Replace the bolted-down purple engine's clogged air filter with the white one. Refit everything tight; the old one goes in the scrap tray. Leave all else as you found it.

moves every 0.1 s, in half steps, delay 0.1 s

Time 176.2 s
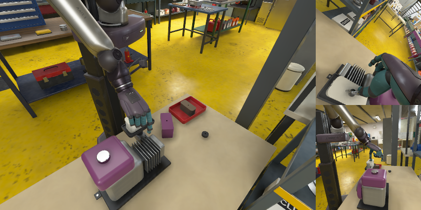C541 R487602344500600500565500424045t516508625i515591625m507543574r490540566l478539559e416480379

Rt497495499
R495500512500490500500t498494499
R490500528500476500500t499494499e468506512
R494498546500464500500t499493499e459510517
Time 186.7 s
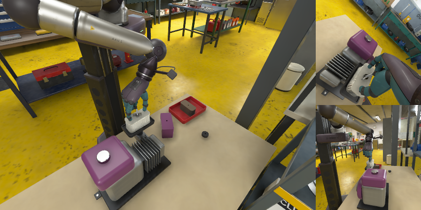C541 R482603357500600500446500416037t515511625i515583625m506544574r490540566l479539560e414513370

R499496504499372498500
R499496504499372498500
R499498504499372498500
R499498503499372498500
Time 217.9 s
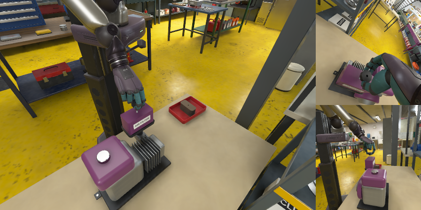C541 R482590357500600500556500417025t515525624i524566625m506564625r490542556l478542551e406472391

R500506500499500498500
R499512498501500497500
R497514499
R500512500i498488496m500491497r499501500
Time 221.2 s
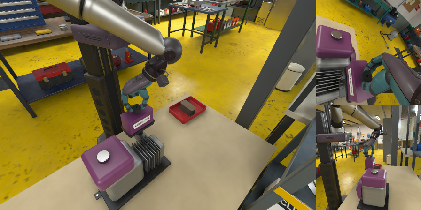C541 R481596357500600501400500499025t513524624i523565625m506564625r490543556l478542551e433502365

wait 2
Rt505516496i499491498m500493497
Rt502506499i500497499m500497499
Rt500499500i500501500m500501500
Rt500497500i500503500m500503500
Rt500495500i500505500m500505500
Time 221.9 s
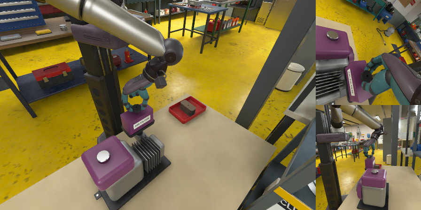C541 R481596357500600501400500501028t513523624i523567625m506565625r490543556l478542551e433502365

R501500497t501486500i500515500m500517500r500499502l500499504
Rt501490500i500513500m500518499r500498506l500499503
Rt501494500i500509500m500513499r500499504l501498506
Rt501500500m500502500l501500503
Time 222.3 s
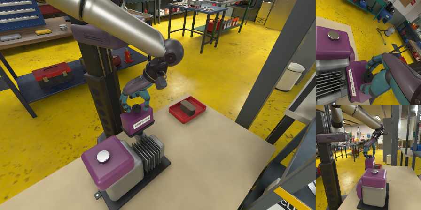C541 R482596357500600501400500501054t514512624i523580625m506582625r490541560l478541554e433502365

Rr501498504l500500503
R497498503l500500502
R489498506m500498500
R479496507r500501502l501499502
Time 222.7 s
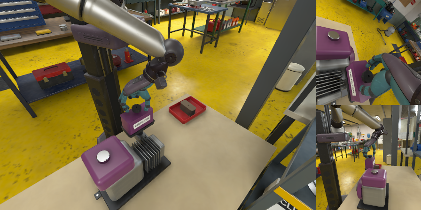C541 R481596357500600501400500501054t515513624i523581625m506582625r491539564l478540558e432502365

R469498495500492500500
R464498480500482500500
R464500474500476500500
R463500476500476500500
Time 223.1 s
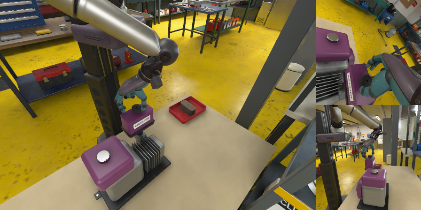C541 R477595355501600501400501495059t514507624i523581625m506581625r490540566l479539559e428500367

R463500489498476501500t501509500
R463500501498474501500t499513500e469488514
R469500516501472502500t496515500
R479500526501472502500t492515500
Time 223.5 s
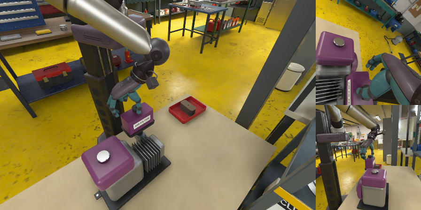C541 R471596352501600500402501480058t524507624i523581625m506581625r490540566l479539559e423497369

R494500533501472502500
R508500533500472500500t487501500
R524502524500472500500t490495500
R532502515500472500500t493491500
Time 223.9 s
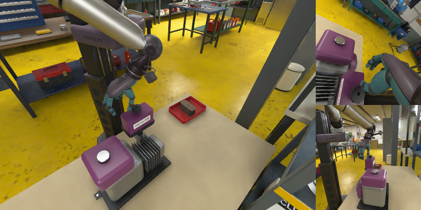C541 R470595356500600500406500465041t514525624i523581625m506581625r490540566l479539559e423495370

R539502502500474500500t497489501
R539500490500474500500t501487501e520506491
R534500476500474500500t504488501
R525500467500474500500t507490501
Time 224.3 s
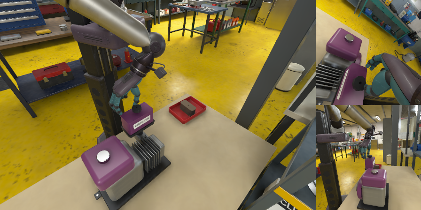C541 R476596357500600501413500450050t505515624i523581625m506581625r490540566l479539559e426495369

R513498460500474500500t510495501
R500498460498474501500t512501501
R487498466497476499500t511506501
R477498474497476499500t508511500
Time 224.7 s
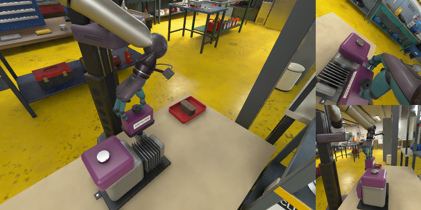C541 R478596350500600501423500437065t514501624i523581625m506581625r490540566l479539559e425493370

R469500489500476500500t503514500
R469500501500474500500t498515500
R473500515500474500500t495514500e466486519
R481500527500472500500t489510500e471490515
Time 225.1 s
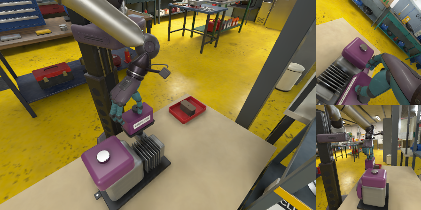C541 R475595347500600500432500426052t528514624i523581625m506581625r490540566l479539559e420490373

R494500535500472500500t487502500
R510502537500472500500t488495501
R526502529500472500500t488489501
R538502521500472500500t492485501
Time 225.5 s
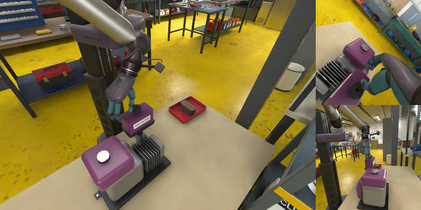C541 R473595352500600500445500417038t515528622i523581625m506581625r490540566l479539559e418489374

R544502507500472500500t497482501
R544502494500474500500t503483501
R539500479500474500500t508488501e509504495
R531498471500476500500t511494501
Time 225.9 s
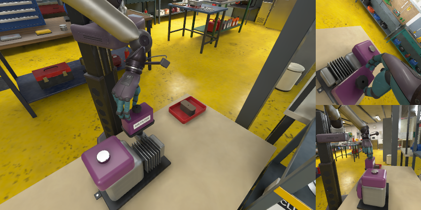C541 R480596353500600501459501409058t504508623i523581625m506581625r490540566l479539559e421488373

R516498465497474499500t512501502
R503498463497474499500t511505501
R488500468498474501500t507509501
R478500478500476500500t503513501
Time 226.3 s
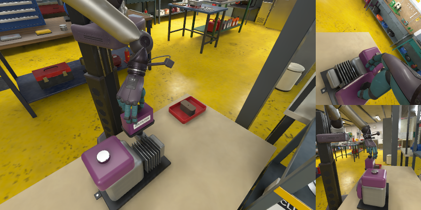C541 R483596348500600501475501403066t519499624i523581625m506581625r490540566l479539559e419487375

R472500490500476500500t497516500e459490523
R470500503500474500500t495515500
R472498517498474501500t488513500
R477500526498472501500t484508500
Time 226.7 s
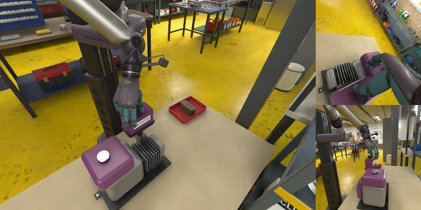C541 R480595346500600501489501401050t533516623i523581625m506581625r490540566l479539559e413485378

R493502536500472500500t481498501
R509504541500470500500t484489501
R527504538500472500500t487483502e496504499
R539502530500472500500t493479502
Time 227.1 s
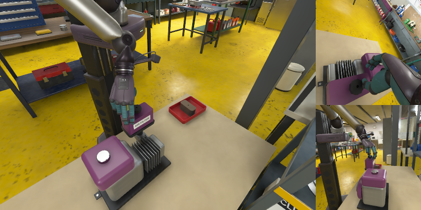C541 R478595350499600500505500400036t510530622i523581625m506581625r490540566l479539559e410484381

R545502515502474499500t500479502
R547500502500472500500t506485501
R539500485500474500500t510493501
R530500476499474498500t513500501
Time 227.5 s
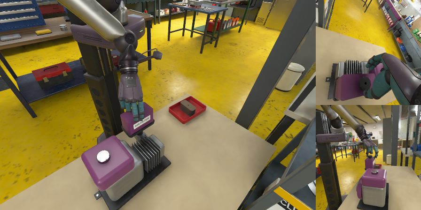C541 R485596352499600500521500402063t502503623i523581625m506581625r490540566l479539559e413483379

R517498469499476498500t514506502e497496503
R504500465499474498500t511512501e490496509
R490500470498474501500t504515500e481492514
R478500478498474501500t497518500
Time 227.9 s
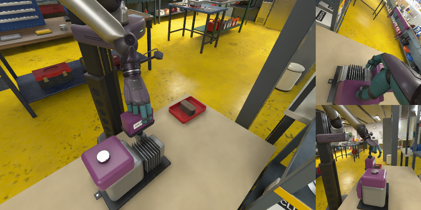C541 R488596348500600501536501407067t524499624i523581625m506581625r490540566l479539559e412482380

R470500493498474501500t492517500
R466500500498476501500t487514500
R470500503498482501500t481509500
Rt482497501
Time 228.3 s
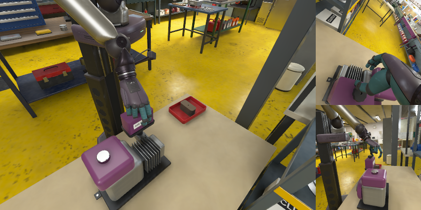C541 R486595347500600500549500413039t529526622i523581625m506581625r490540566l479539559e409480384

Rt484489502
Rt489486501
Rt492485501
Rt497486501
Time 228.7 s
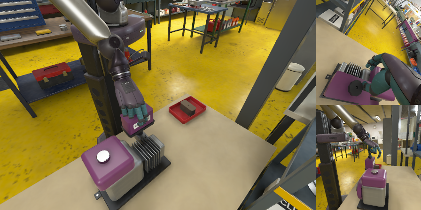C541 R483595347499600500551500414046t509520623i523581625m506581625r490540566l479539559e408480384

R499500504500498500500t500490501
R498500513500490500500t503494500
R498500526500482500500t505497500
R502498533500476500500t506499500
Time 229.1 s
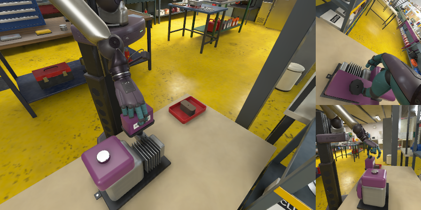C541 R483596348499600500554500416057t507509624i523581625m506581625r490540566l479539559e407479385

R510498537500474500500t507500501
R519498532500474500500t507502501
R526500529500474500500t507503501
R534500521500474500500t507505500
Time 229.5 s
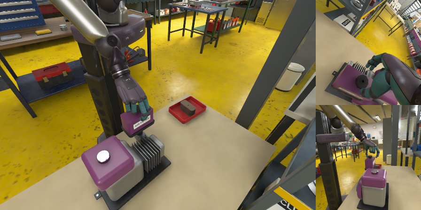C541 R484596354499600500567500426059t511507624i523581625m506581625r490540566l479539559e407478386

R537500511500474500500t506506500
R535498499500476500500t505508500
R534498493500476500500t503509500
R533498498499484498500t500510500
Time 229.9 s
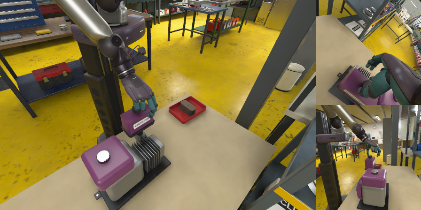C541 R490596356499600500578501437059t519507624i523581625m506581625r490540566l479539559e413476384

R530498509t498509500e513508488
R500500527t496507500e480512502
R464500539t497499500e452510522
R431502522500500500500t497496500e439502538
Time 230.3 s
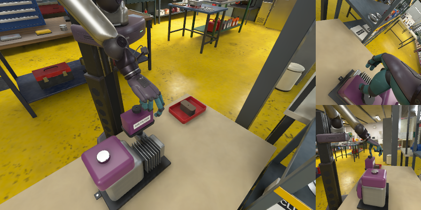C541 R493596358500600500581500442048t517517624i523581625m506581625r490540566l479539559e411477384

R423502495e448496540
R443502485
hold
hold
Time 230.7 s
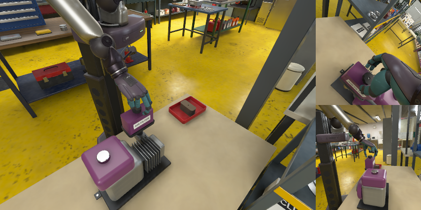C541 R482596358500600500581500441053t515513624i523581625m506581625r490540566l479539559e404477389

hold
R499500498t500506500i500494500m501494500
R499498496t500512500i500488500m501488500
Rt500512500i500488500m500488500
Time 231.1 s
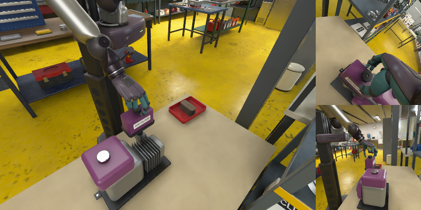C541 R481596358500600500581500442048t515515625i523578625m506578625r490540566l479539559e404477389

Rt500511500i500488500m500488500
R501500502t500509500i500495500m500495500
R501500502500504500500t500498500i500499500m500495500
R501500502500528500500t501515496i499492498m499493497r500500499l500500499
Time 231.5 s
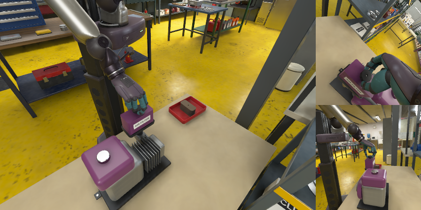C541 R481596357500600500581500441028t515525625i524568626m507567626r490540566l479539559e404476389

R501500502500556500500t503531488i498483495m499485493r500500497l500500498
R501500502500578500500t506544479i497477491m499480489l501500497e480548483
R501500502500584500500r500500497
R501498502500586500500t507543479i497477491m499479490r500500497l501501498e509554462
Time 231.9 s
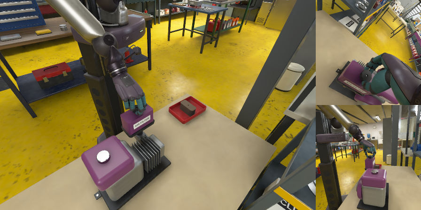C541 R481596357500600500557500418024t514527624i524566625m506565625r491540563l479539557e401483387

R501498502500586500500l500500498
R503498501501586502500t507541481i496478492m499480491r500500497l500500498e544548446
R503498501499586503500t507538483i496479493m500482492l500500498
R502498499499586503500t507535485i496481494m500483493r499500497l500501498
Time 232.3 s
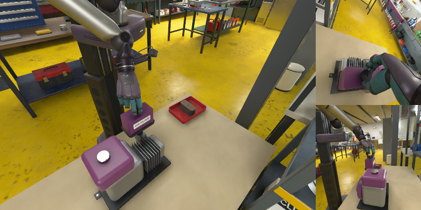C541 R481596357501600501508501400024t513527624i524566625m506565625r491540560l479539554e407491379

R502498499498586501500t507533487i497482494m499484494l500501498e562544451
R502498499500586500500t507530489i497484495m498486494r500501498l500501498
R502500499501586502500t508528491i497486496m498487495
R502500499501586502500t508526491i498487496m499488495l500501499e556544465
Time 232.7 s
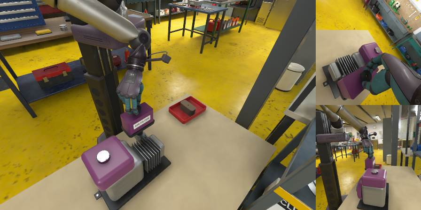C541 R481596357501600500458501409024t513526624i524565625m506565625r490541557l478541552e418499371

R502498499501586502500t508525492i497488496m500489496r499501499l500501499
R500500500500586500500i498488496
R500500500500586500500t509527491i498487496m500488495r499501499e549518482
R500500500500588500500t511529491i498487496m499487495r500502499e553492487
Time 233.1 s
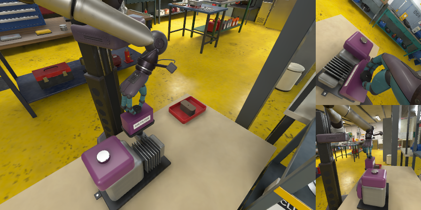C541 R481596357501600500419501442025t511525624i524565625m506565625r490542556l478542551e425505367

R500498500501584502500t512529490e548482491
R500498500500560500500t514530490i497487496m499486494
hold
Rt518529490
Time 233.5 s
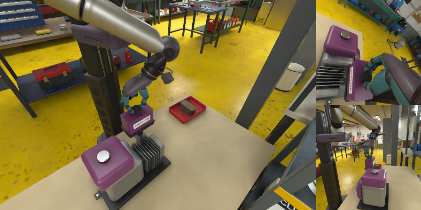C541 R481596357500600500402500481024t507526624i525564625m506566626r490543556l478542551e431503365

R501498502500504500500
Rt520529490
R501498502500506500500
R498498501500524500500e508494499
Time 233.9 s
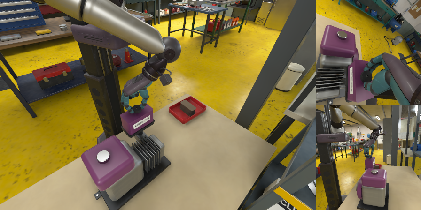C541 R481596357500600500401500483025t508526624i525564625m507566626r490543556l478542551e432503365

R498498501500544500500e515488500
R498498501500560500500
R498498501500562500500
R499500504500544500500t514529489m499484493
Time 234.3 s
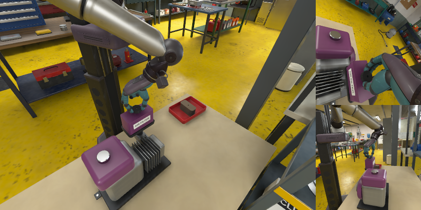C541 R481596357500600500400500507024t515526624i524563625m507567626r490543556l478542551e434502365

R500498506500524500500t513530489m499482493
Rt514531488i497488495m498481492
hold
hold
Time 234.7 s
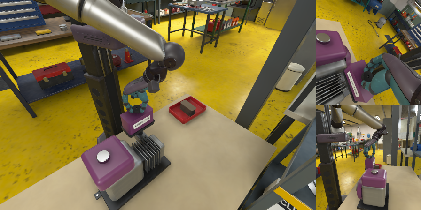C541 R481596356500600500402500521024t515526624i524563625m507568626r490543556l478542551e434502365

Rt507516496i498494498m500490497
Rt499500500i501500500m501500500
Rt500498500i500502500m501502500
Rt501496500i500504500m500504500
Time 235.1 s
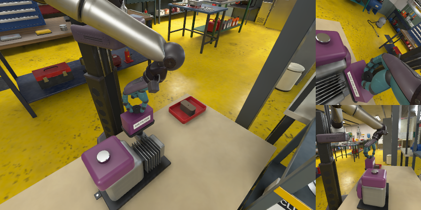C541 R481596356500600500402500521027t514525624i525564625m507569626r490543556l478542551e434502365

Rt501491499i500511500m500509499r500499502l500499501
Rt501479499i501525499m500522498r500496503l501497503
Rt500472500i498538498m500529499r500499505l500499504
Rt500475500i498530499m499526500r500499504l500499503
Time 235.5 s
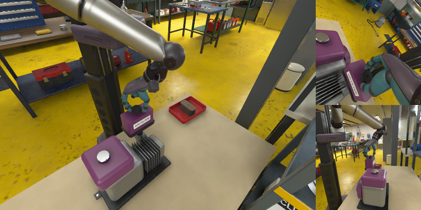C541 R482596357500600500402500522057t515511624i525582625m507584625r490541558l478540553e434503365

Rt500484499i498515500r500500507l500501504
Rr500499505l501499505
Rm500501500r500500504
Rt500499500r500500502
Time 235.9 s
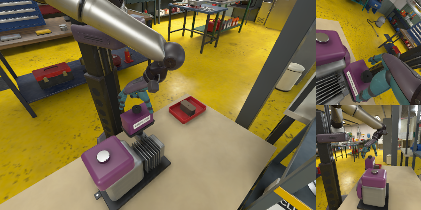C541 R482596357500600500403500522096t515490624i523604625m506604626r490540565l478539558e434503365

hold
hold
R499488503
R499472503
R497452505500494500500e500452513
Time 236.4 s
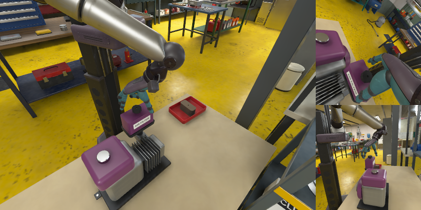C541 R482595357500600500402500522096t515489624i523603625m506604626r490540566l479539559e433501365

R497434509500484500500e505422522
R495428512500474500500e502418527
R495434516500464500500
R495446516500458500500
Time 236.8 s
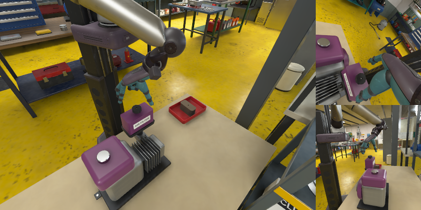C541 R481584358500600500401500512096t515489624i523603625m506604626r490540566l479539559e433489369

R495454516500454500500
R495456516500452500500
R493454519500452500500
R492460521500456500500
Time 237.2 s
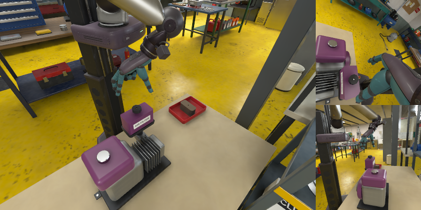C541 R480576361500600500401500483096t515489624i523603625m506604626r490540566l479539559e431480374

R491472524500464500500e478474522
R493484519500474500500
hold
hold
